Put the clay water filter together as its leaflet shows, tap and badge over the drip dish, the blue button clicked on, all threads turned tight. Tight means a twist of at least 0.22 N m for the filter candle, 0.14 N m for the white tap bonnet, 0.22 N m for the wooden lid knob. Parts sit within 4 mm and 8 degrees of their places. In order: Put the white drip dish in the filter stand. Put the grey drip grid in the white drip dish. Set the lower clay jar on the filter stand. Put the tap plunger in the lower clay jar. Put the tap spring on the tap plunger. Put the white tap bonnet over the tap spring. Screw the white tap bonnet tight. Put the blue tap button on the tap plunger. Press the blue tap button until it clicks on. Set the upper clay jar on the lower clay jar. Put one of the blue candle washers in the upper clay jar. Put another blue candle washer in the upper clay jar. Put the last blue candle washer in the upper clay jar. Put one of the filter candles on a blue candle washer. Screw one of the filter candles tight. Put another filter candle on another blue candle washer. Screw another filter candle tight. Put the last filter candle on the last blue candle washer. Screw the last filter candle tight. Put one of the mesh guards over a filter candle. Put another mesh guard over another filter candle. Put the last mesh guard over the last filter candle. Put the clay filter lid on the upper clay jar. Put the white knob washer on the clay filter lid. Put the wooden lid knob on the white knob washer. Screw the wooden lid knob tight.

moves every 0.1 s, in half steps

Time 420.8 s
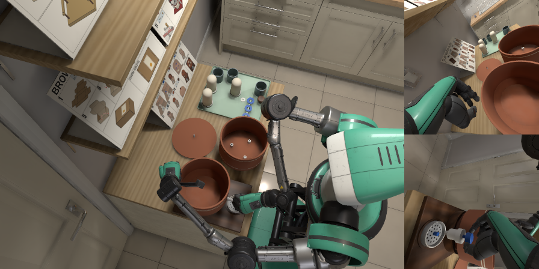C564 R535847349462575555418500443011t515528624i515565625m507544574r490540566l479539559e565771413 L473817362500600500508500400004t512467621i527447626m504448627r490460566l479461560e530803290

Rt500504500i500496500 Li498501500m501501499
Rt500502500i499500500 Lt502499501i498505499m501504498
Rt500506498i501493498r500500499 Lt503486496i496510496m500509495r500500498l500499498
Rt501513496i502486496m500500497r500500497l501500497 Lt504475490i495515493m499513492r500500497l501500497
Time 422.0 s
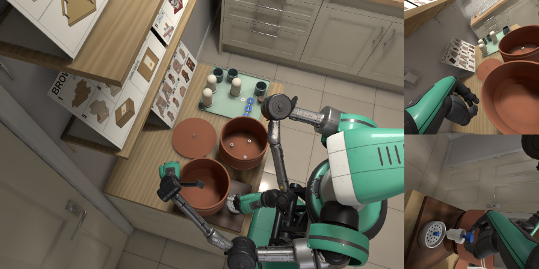C564 R535847349462575555418500443007t515532624i515563625m507544566r490540559l479539553e565771413 L473817362500600500508500400000t514465622i524452625m505451625r490460559l479460553e530803290

R501498501 Lt502478491i497510495m499511493
R501498504m500500497l500501499 Lt503474489i496511494m499512492r500499499l500500499
R503500506 Lt502484494i498505497m498506496r500499497l500499498
R503500506m499501498r499501499l500501499 Lt501493497i499500499m498502499
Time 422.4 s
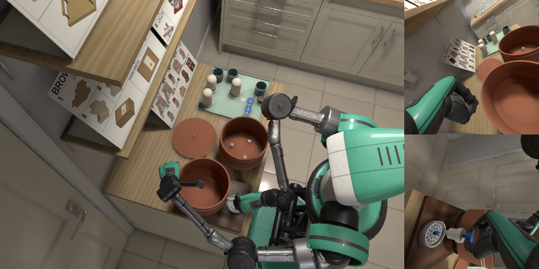C564 R535847349462575554418500443007t516532624i515564625m507544563r490541557l479540552e565771413 L473817362500600500508500400000t514459621i523454624m504454623r490458557l478459552e530803290

R504500507 Lt501502500i502497500m500498501r500499497l500499498
R503500508 Lt500507502i501496501m502496502r500499498
R503500508t501517494r500502499l500501500 Lr500500501l501501501
Lr500501503l501501502
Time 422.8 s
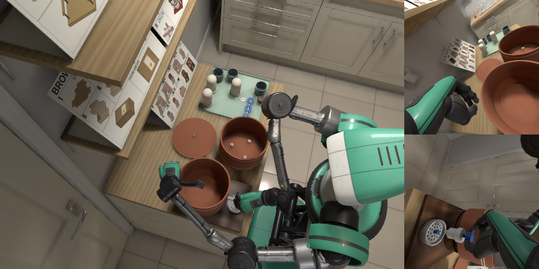C564 R535847350462575554418500443007t516532624i515564625m506545562r490543556l478542551e565771414 L473817362500600500508500400000t514464622i524450625m505450624r490458556l478459551e530803290

R503500506 Lt501491497i498505498m500505498r500501504l501501503
Lt503478491i496511495m500511494r500500502
Lt504474489i496513494m499512493r500499499l500500499
Lt503481492i497510496m500509495r500499497
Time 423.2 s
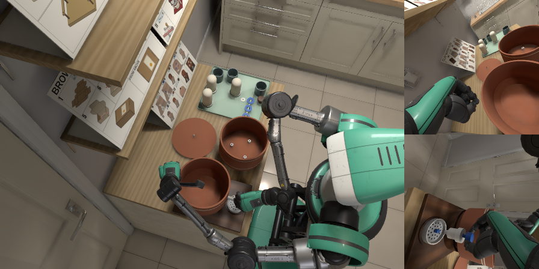C564 R536847351462575555418500443007t516532624i515564625m506545562r490543556l478542551e565771415 L473817362500600500508500400000t515456620i525454624m505455623r490458558l479459553e530803290

Lt501493497i498505498m501503498
Lt500502500i498500500m499500500r500499498l500499498
Lt499509502i499497501m499496502r499499498l500499498
Lr499500500l500499500
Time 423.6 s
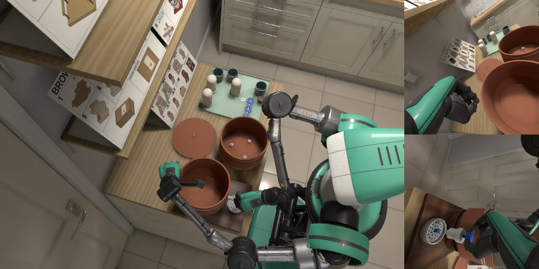C564 R536847351462575555418500443007t516532624i515564625m506545562r490543556l478542551e565771415 L473817362500600500508500400000t516460621i525451625m505453624r490457555l478458550e530803290

Lm500496502r500501502l501501502
Lt500496499i499503499m499501499r500501504l501501503
R500498500 Lt502483494i497509496m499508495r500501503
R500496500 Lt503473488i495514493m499513492r500500501
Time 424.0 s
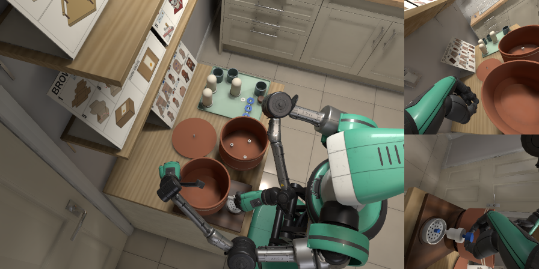C564 R536847351462575555418500443007t516532624i515564625m506545562r490543556l478542551e565771415 L473817362500600500508500400000t515459621i524453624m504454623r490458559l479459553e530803290

Lt503480491i497510495m500509494r500499497l500499498
R500496500 Lt501491496i498505497m500504498r500499497
R500496500 Lt500501500i498500500m498499501
Lt499509502i498497501m498496502r500499498l500499498
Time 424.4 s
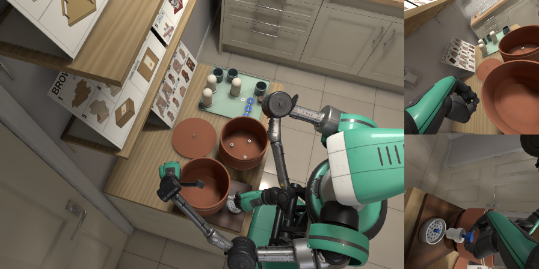C564 R536846351462575555418500443007t516532624i515564625m506545562r490543556l478542551e566770415 L473817362500600500508500400000t516458620i525451625m505454623r490457556l478458551e530803290

R500500500t500517494i504479492 Lt499508502i499498501m500496502r500500499l501500500
Lr500501502l501501502
Lr500501503l501502503
Lt500500501i500501500r500501503l500501503
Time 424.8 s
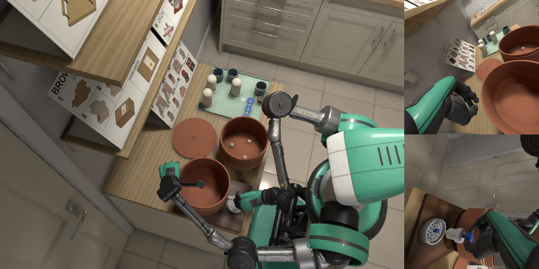C564 R535846351462575555418500443007t516532624i516563625m506545562r490543556l478542551e565771415 L473817362500600500508500400000t515465622i524450625m505450625r490458558l479459553e530803290

Lm501501500r500501502
hold
Rt500509497i501490497 Lt501487496i498507497m500506497r500500501l501500501
R503498500501498499500t501500500i500499500 Lt503476490i496512494m499511493r500499500l501500500
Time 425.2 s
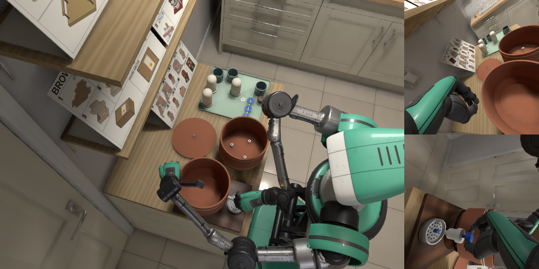C564 R535846351462575555418500443008t516531624i516563625m506545562r490543556l478542551e565771415 L473817362500600500508500400000t515460622i524453624m506453624r490459560l479459554e530803290

Rt500499500i500501500 Lt503474488i495513493m499512492r500499498l500500499
R501498501500500500500t500499500i500501500 Lt502484493i497508496m499507495l500499498
R500488500t499498500i500502500 Lt501494498i498503499m500503499r500499497
R500468500500502500500t499497500i500502500 Lt500504501i498498501m501498502l500499498
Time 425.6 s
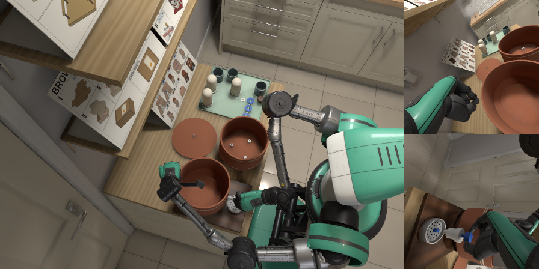C564 R536845351462575555418500442012t516529624i516567626m506545562r490543556l478542551e566770415 L473817362500600500508500400000t515457621i525452625m504454623r490457557l478458552e530803290

R499446501t499492500i500507500m500499504r500498504l501498502 Lt500508502i499498501m502496503r499499498l500499498
R500432506i499506500m500498507l500499503 Lr499500500l501500500
R497428523497498497500i499504500m500499508r500498507l501498506 Lt499504501r500501502l501501502
R493430550494492492500m500500507r500500504l500499504e550464586 Lt500496499i499503499m500502499r500501503l501502503
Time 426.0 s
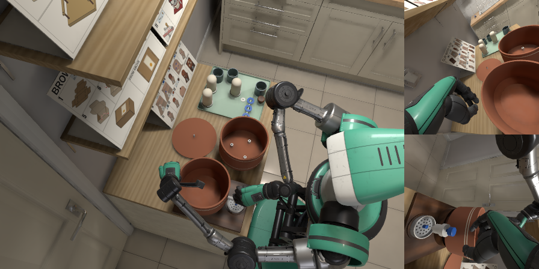C564 R535833353462575554418500442021t515522624i515572625m506543569r490541560l478540554e569765421 L473817362500600500508500400000t515464623i524451625m506451625r490457557l479458552e530803290

R489446576490486487500m500500505r500500504e572476620 Lt502484494i497508496m499508495
R487468598487482482500m500500502r500500502l500500502e593500639 Lt503474488i496513493m499512492r499500500l501500500
R486490607486480480500m500500502r500500502e608522636 Lt503479491i497510495m500509494r500499497l500499498
R486504610486482480500r500500502e613534619 Lt502489496i500507497m500504497
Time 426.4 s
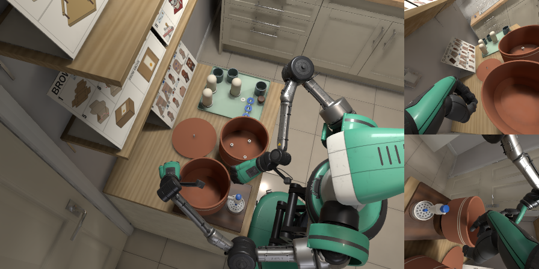C564 R532826373466584542427505431021t515521624i515572625m506543574r490541564l478540558e587764447 L473817363500600500508500400000t515457621i522451625m505455623r490458557l478459552e530803290

R489512610487482482500l500500501e616540599 Lt501499499i502504499m500500499l500500498
R493514609486482480500r500499501e613538576 Lt499508502i501499501m501496502r500499498l500499498
R500518610486480480500e610538559 Lr500500499l500499499
R506516610484480482500l501500501 Lr500501502l500500502
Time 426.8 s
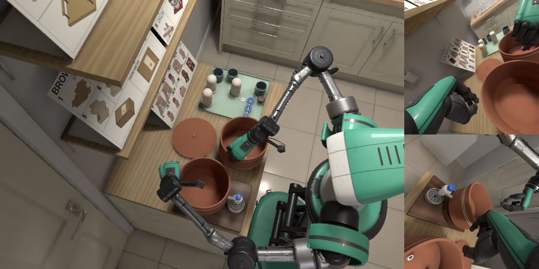C564 R531829392472591531436507423021t515521624i515572625m506543574r490540566l478539559e610771463 L473817362500600500508500400000t515463622i524450626m505451624r490457556l478458550e530803290

R516518609484480482500 Lt500497499i499502499m500502499r500501504l501501503
R524518606486480480500 Lt502483494i497508496m499508496r500501503
R533520603489480480500 Lt504473488i496513493m499513492r500500501
R538518600487478482500 Lt503479491i497510495m499510494r500499497l500499498
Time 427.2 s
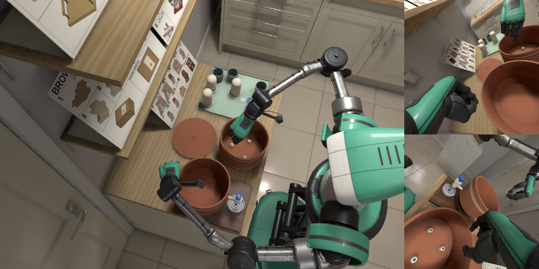C564 R537834416482597517450506414022t515521624i515572625m506543574r490540566l479539560e628780469 L473817362500600500508500400000t515458621i522452624m505454623r490458559l479459553e530803290

R545518596486478480500 Lt502490496i499506497m500505497
R551518593486480480500 Lt500499499i501503499m499500500
R552518589489482480500 Lt499507502i501498501m499496502r500499498l500499498
R550518583490482482500 Lr499500500l501500500
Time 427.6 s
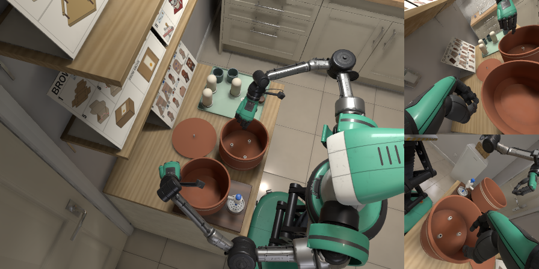C564 R546837433491599506461502408022t515521624i515572625m506543574r490540566l479539560e638784469 L473817362500600500508500400000t515460621i524451625m505453624r490457556l478458551e530803290

R542514571490484484500 Lt499506501r500501502l501501502
R533510555493486487500 Lt500497499i499502499m500502499r500502504l501502503
R521508535497490492500 Lt502484494i497508496m499508495r500501503
R510504516 Lt504473488i495513493m499513492r500500501
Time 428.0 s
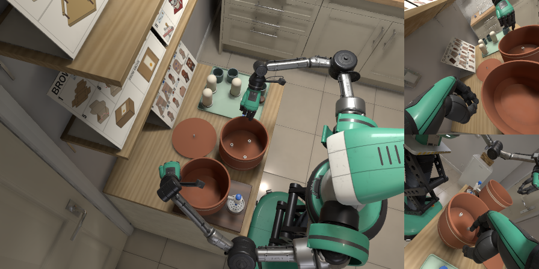C564 R553840445500600500470500405022t515521624i515572625m506543574r490540566l479539560e640786469 L473817362500600500508500400000t515459621i523452624m505453623r490458559l479460553e530803290

R503500503500500497500 Lt503479491i497510495m499510494r500499498l500499498
Lt502490496i500507498m500504498
Lt501499499i503503499m499500500r500499497
Rt500499501i500502501m500500501 Lt499507502i501498501m498496502l500499498
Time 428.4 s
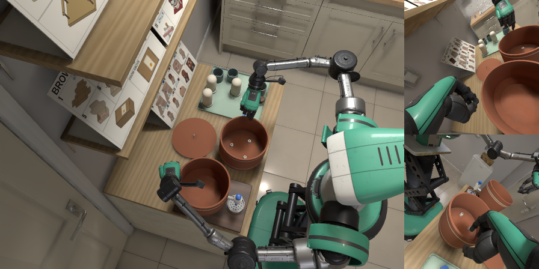C564 R553839445500600500470500405022t515521624i515573626m506543574r490540566l479539560e640786469 L473817362500600500508500400000t515459621i523451625m505453624r490457556l478459551e530803290

Rt500492502i501510502m500501512 Ll500500499
Rt500481501i504521501m499513533 Lr500500502l500501502
Rt500473499i504523499m498542546 Li500501500r500501503l501501503
Rt500475497i506522497m500554537 Lm500501500r500501503l501501503
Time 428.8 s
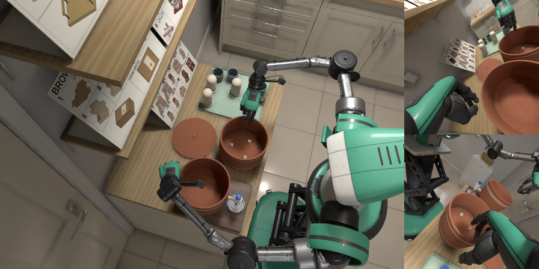C564 R553839445500600500470500405056t515504626i518592627m505556609r490540566l479539560e640786469 L473817362500600500508500400000t515465623i524449626m505450625r490458558l478459552e530803290

Ri505513497m502548516 Lt500499500m501501499r500501502
Rm502526502 Ll500500501
Rm501511499 Ll500500501
Ri501503499 Li499501499
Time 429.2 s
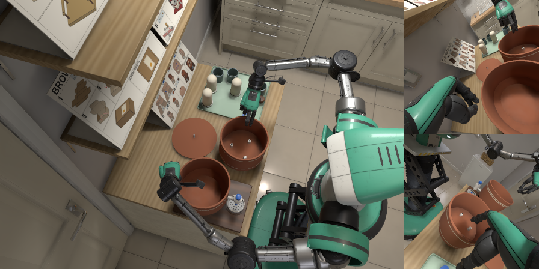C564 R553839445500600500470500405096t515488623i523601626m506605625r490540566l479539560e640786469 L473817362500600500508500400000t515464623i524451625m506451624r490459560l478460554e530803290

Rm500502500 Lt501493499i498504498m500503499r500500501
Lt502482494i497509496m499509496
Lt504473487i496513493m499513492r500499499l500500499
Lt503478490i497511495m499510494r500500497l500499498
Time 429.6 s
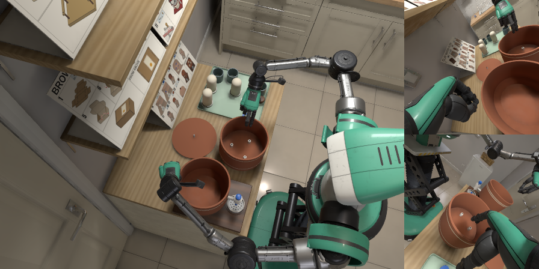C564 R553839445500600500470500405096t515488623i524604625m506606625r490540566l479539560e640786469 L473817362500600500508500400000t515458622i524453624m505455623r490458560l478460554e530803290

Lt502488495i498506497m500504497r499499497
Rt500508501i500498500m500497500 L506500503t501494497i499503498m500501499
Rt500513501i500492500m500491500 L530504513500504500500t500499499i500498500m500496501r500500501l501501501
R500498500t500516501i500490500m500487500 L558508527500508500500t499509501i502488501m500486502l501502503
